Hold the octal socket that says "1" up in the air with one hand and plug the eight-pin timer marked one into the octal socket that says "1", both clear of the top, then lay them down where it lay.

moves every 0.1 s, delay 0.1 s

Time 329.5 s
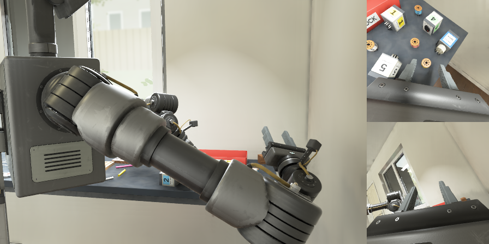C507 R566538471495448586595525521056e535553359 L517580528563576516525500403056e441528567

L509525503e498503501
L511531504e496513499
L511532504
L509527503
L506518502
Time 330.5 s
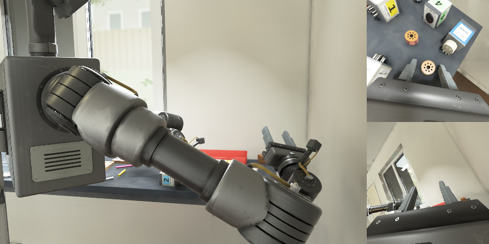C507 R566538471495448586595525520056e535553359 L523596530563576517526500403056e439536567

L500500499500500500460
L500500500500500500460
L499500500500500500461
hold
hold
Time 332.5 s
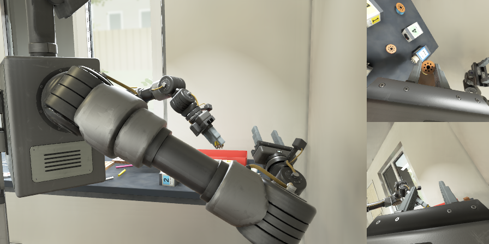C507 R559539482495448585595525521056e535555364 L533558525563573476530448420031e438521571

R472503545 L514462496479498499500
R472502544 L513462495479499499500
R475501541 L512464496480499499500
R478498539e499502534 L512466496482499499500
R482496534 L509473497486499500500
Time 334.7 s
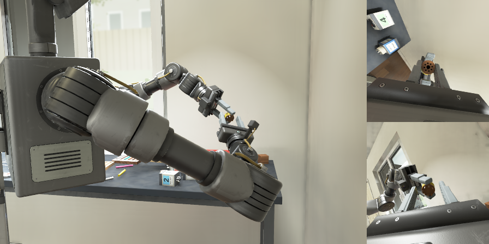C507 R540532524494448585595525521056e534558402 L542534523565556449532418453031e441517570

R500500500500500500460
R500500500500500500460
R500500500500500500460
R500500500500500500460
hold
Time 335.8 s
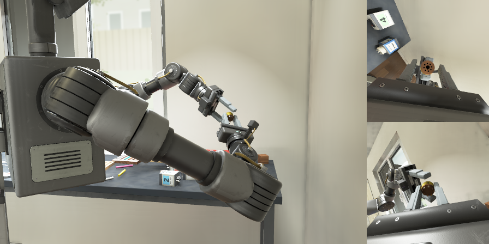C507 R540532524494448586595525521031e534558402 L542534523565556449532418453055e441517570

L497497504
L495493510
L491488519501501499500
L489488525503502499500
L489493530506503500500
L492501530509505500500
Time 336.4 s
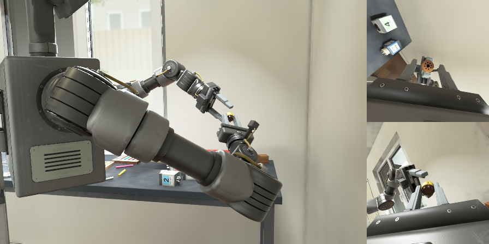C507 R540532524494448585595525521031e534558402 L540531527565556449532418452055e438514572

R500501498501502501500 L495511531512507500500
R500502497503505501500 L498519532515509500500
R500504495505510502500 L500526531518510500500
R500505494507514503500 L501528531519511499500
R500507491508517503500 L501530532519511499500
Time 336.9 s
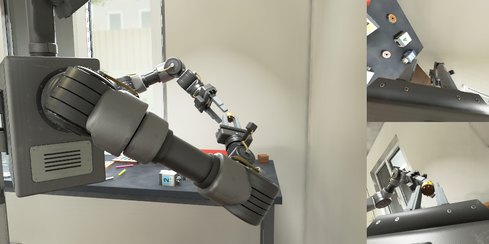C507 R540533523500446584595525516031e532561402 L537536544560566454524430432055e437507573

R499508491508518503500 L501529533519511499500
R499508490508518503500 L501529533520510500500
R499508490509518504500 L501528532520510500500
R500508489509518504500 L501528532519510500500
R499508490508518503500 L502529532519511499500
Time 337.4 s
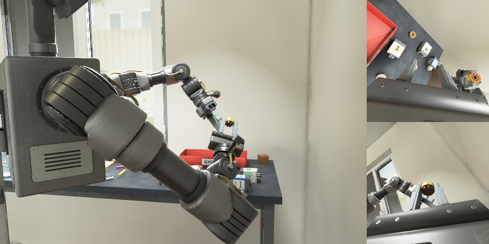C507 R540536519525436573595529493031e521573406 L538550559553578466509455411055e441503570

R499508490508517503500 L503531531520511499500
R499508491507516503500 L504535527520511499500
R500506493506512502500 L507540520519510500500
R500503495504508501500 L509545514518509500500
R500501497502504501500 L510539507514508500500
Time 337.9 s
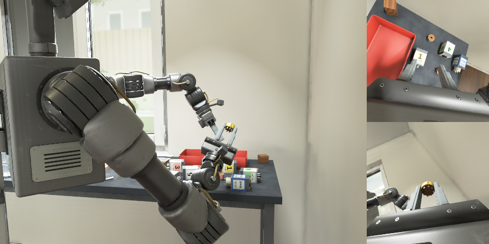C507 R539540515545430556589536472031e507582415 L540566573550585482491485402055e447504566

L508530502510505499500
L505516500505503499500
hold
hold
hold
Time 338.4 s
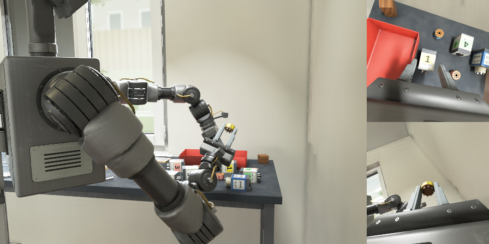C507 R539540514548430553588537470031e505583416 L543578575549587491482500402055e450510563

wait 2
L501503499
L502507499
L504513499
L506516499501499500500
L506519498
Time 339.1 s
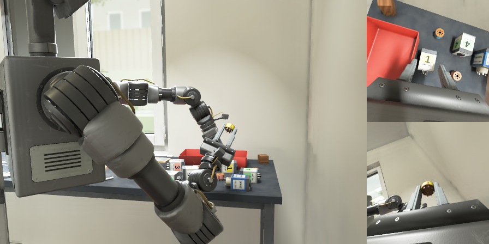C507 R539540514548430553588537470031e505583416 L543581574549587491482499402055e451511562

L506519498
L505519498
L506519498
L505518499
L505516499
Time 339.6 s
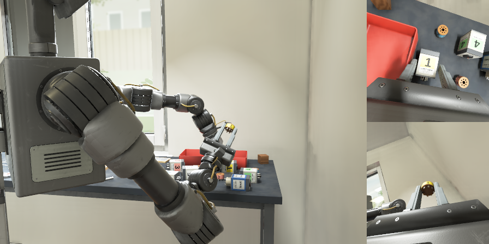C507 R540540514548430553588537470031e505583416 L546590573549587492483500401055e455517557

L504512500
L502509499
L502504500
hold
hold
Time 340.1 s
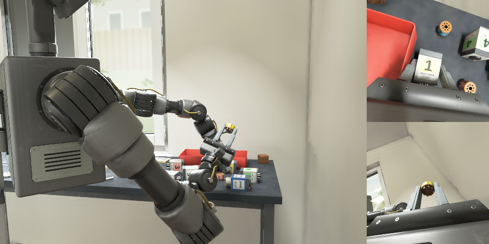C507 R540540514548430553588537470031e505583416 L548595573549587492483500401055e459521552

L499500500500500500460
L499500500500500500460
L499500500500500500460
L500499500500500500460
L500498500500500500490
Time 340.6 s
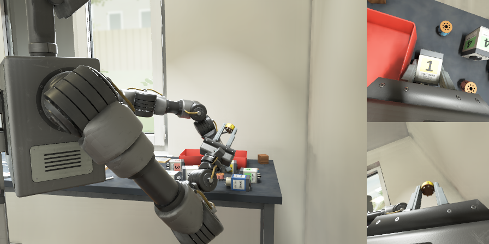C507 R539540514548430553588537470031e505583416 L548595573549587492483500401048e459521552

L500493500500500500490
L500485499500500500490
L500470498499499499500
L501458496498499497500
L501448493496498495500
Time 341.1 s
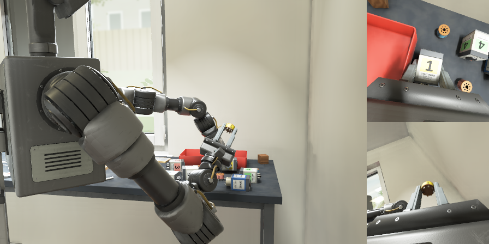C507 R540541514548430553588537470031e505583416 L548591573549587492483500401048e457518554

L501445489494497493500
L502443484493496490500
L502444479491496488500
L501449474490495487500
L500455470489494486500
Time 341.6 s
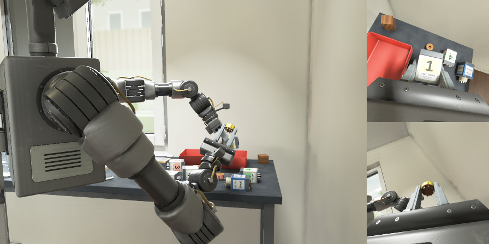C507 R540540514548430553588537470031e505583416 L549568568559580488488494401048e446508566

L499462465488494485500
L499464462488494484500
L499466461488494484500
L499466462488493483500
L499469464487493483500
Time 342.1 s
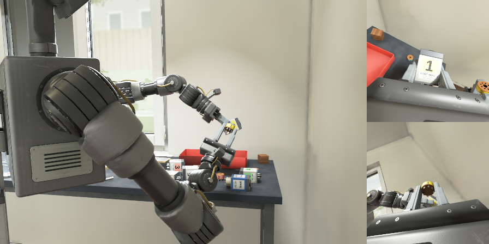C507 R539540514548430553588537470031e505583416 L548546551579559482495477403048e433513575

L500472467487493483500
L501475470487494484500
R500500500 L503478473488494484500
L504483476488494483500
L505486478488493483500e501532492
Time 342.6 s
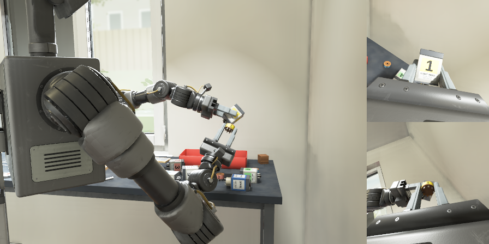C507 R540540514548430553588537470031e505583416 L548533536593532482497458409048e429524576

L506489482488493483500
L507491484489493484500
L505494485489494485500
L504496487491495487500
L501499489493496490500
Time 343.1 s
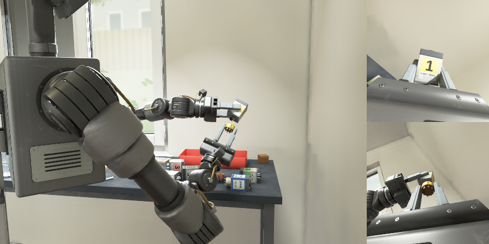C507 R540540514548430553588537470031e505583416 L551528527599504489494442419048e430540571

L500502490495497492500
L497504492497498495500
L496505493
L496505495
L497504496
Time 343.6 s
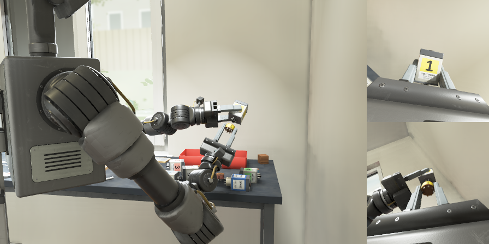C507 R540541514548430553588537470031e505583416 L551529523600493494490436423048e431550566

hold
hold
hold
L499501498
L498502497
L497503496
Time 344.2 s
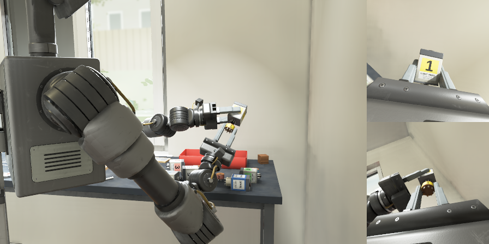C507 R540540514548430553588537470031e505583416 L550530522600493494490437423048e431551565

L497503497
L497504497
L497505497
L496505496
L496506495
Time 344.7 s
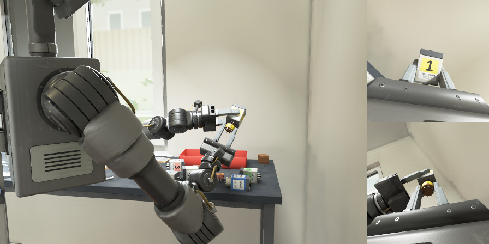C507 R540540514548430553588537470031e505583416 L548532520600493494490437423048e430553565

L496506495
L496506495
L497504495
hold
hold
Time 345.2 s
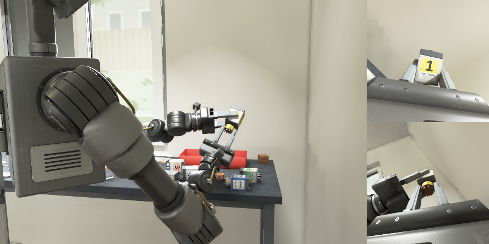C507 R539541514548430553588537470031e505583416 L547533520600492494491437423048e429555564

hold
L497504495
L496506494501502502500
L494510492
L493512490500502503500
L492513489
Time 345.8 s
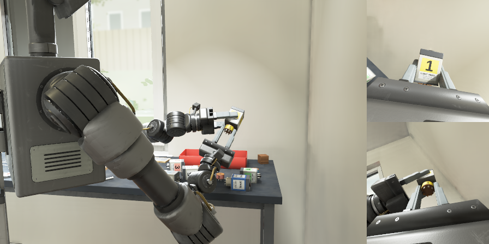C507 R539542513548430553588537470031e505583415 L547534519600492494490437423048e429555564

L493513488500503503500
L493512488
hold
L495507493500502502500
L498502497500501501500
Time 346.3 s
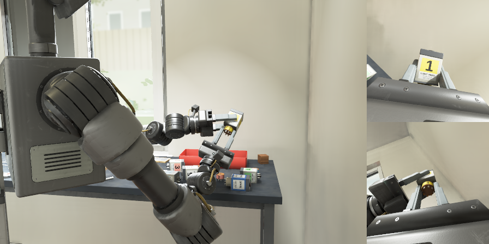C507 R538543513548430553588537470031e504584415 L546536518600493494491437423048e428557563

L501497500
L504494503500500500500
L504493504
L503494504500499499500
L501497502
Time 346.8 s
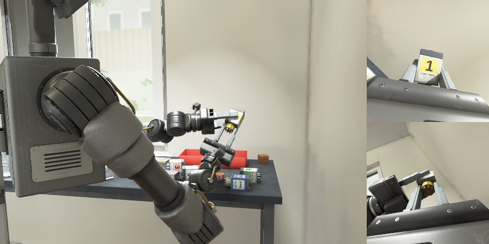C507 R540540514548430553588537470031e505583416 L547534519600493494491437423048e429555564

L499500499
L499501499500500500500
hold
hold
hold
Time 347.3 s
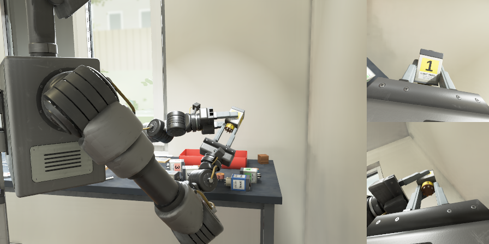C507 R540540514548430553588537470031e505583416 L547534519600493494491437423048e429555564

L500500500500500500513
hold
hold
hold
L500500499500501501500
L500500499500503503500
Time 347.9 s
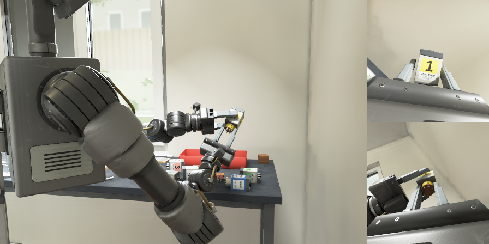C507 R539541514548430553588537470031e505583416 L547534519600493494491437423061e429555564

L500500499501506507500
L500500499502510511500
L500500499502512514500
L500501499502513516500
L499501499501513517500
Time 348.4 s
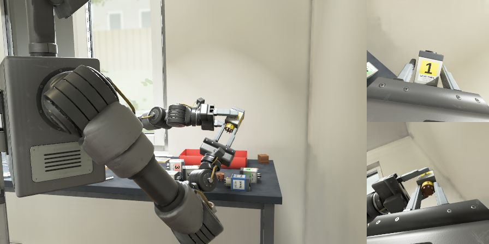C507 R539541514548430553588537470031e505583416 L547534518598508481490437423061e429546569

L499501500501513517500
L499501500502514517500
L499501499502514517500
L499501498502514517500
L499501498502513517500
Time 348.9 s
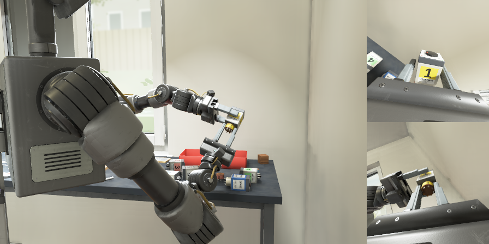C507 R539541514548430553588537470031e505583416 L547535518586533461490436424061e433528574

L499500499502513516500
L498500499502513516500
L498500500502513516500
L498500499502514517500
L498501499502513517500
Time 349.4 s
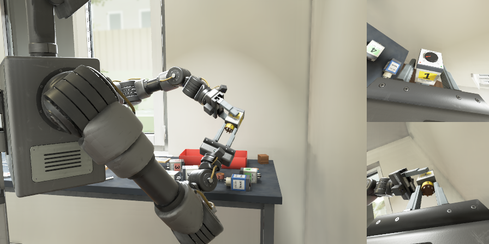C507 R539541514548430553588537470031e505583416 L546535518564555446490436424061e441512570

L498500499502513516500
L498500500502510513500
L499499500501507509500
L499499500501504505500
hold
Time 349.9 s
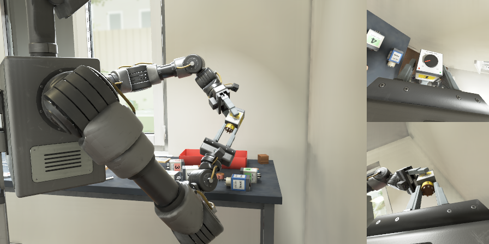C507 R540541514548430553588537470031e505583416 L546536518541567438491436424061e453497558

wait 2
L500500500500500500460
L500500500500500500460
L500500500500500500460
hold
L500500500500500500460
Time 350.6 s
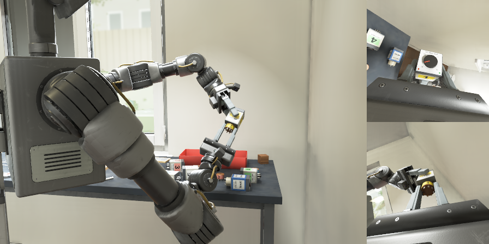C507 R540541514548430553588537470031e505583416 L546535518540568438490436424052e455495556

L500500500500500500490
L500500500500500500490
L500499500500500500490
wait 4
R500500500500500500524
hold
hold
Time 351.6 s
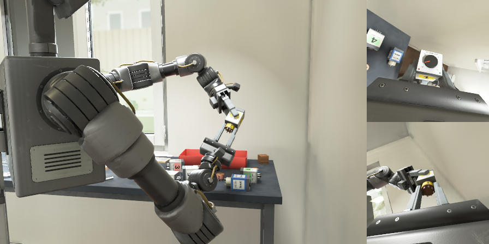C507 R540540514548430553588537470036e505583416 L546535518540568438491436424048e455495556

L499500499
hold
hold
R497503496
R492510490
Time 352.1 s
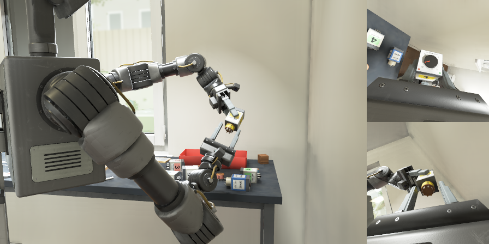C507 R540541514548430553588537470055e505583416 L545535518540568438490436424048e455495556

R491517479 L499501501501500500500
R494518467e502509470 L498502502502499499500
R501514458e509507461 L495506504505498497500
R508508454e513503456 L491511506508497494500
R510503459e512501461 L487517508511497492500
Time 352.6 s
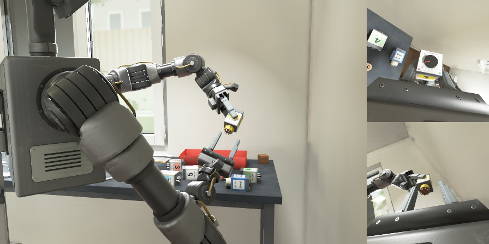C507 R538547501548430553588537469055e505586405 L544537519542570442490440421048e453496558

R509500470501500499500 L484520511513496490500
R505500483 L482523513515495489500
R502500493 L481523513516494488500
L481525512516494489500
L481528510516495489500e475517517
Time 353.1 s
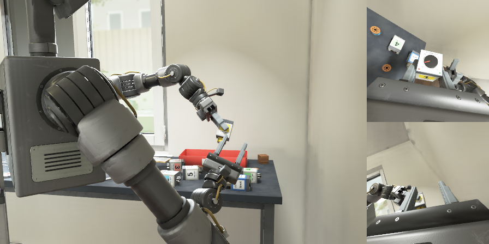C507 R540548490548429553588537470055e509586393 L537547524559572463489462408048e440505570

L480530508516495489500e476518514
L479532506516495488500e477520512
L479533504516495489500e481524510
L481534504515495489500
L484537503512496491500
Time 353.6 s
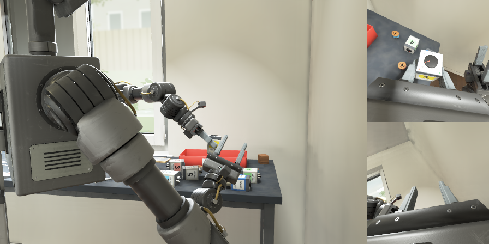C507 R540548490548429552588537470055e509586393 L527562528574566487492489401048e429514577

R501499500 L489539502508497494500
L493539501505498497500
L497536500
L499530500
L500524500
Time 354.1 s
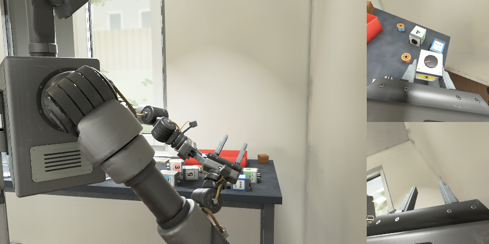C507 R541548490548429552588537470055e509586393 L524580529579561497496500400048e424529578

L500515500
L500509500
hold
hold
hold
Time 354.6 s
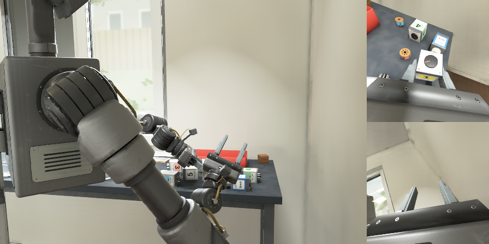C507 R541548490548429552588537470055e509586393 L524585529579561497496500400048e423535577

L499502500500500500519
hold
hold
L501500500
L500498499
L497493500
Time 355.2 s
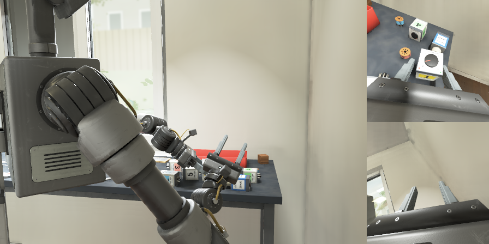C507 R541548490548429552588537470055e509586393 L523586529579561497496500400067e422535577

L493486500
L486474501
L479464501e492468511
L472457501e489462512
L468454501
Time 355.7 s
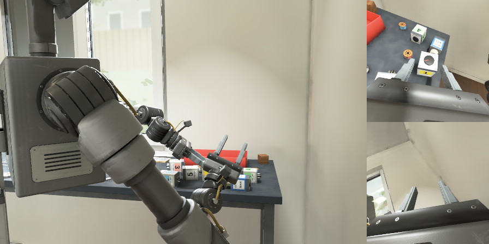C507 R541548490548429552588537470055e509586393 L518575529580561497496500400067e420529579

L466454501
L467456501
L473465501
L482477500
L491489501
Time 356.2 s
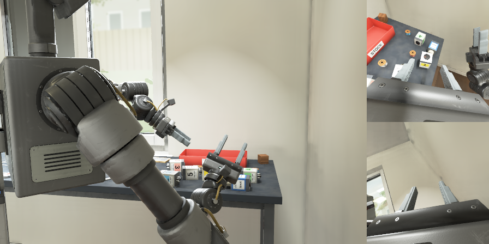C507 R540548490547429552588537470055e509587393 L503556530580560497496500400067e413511584

hold
hold
hold
hold
hold
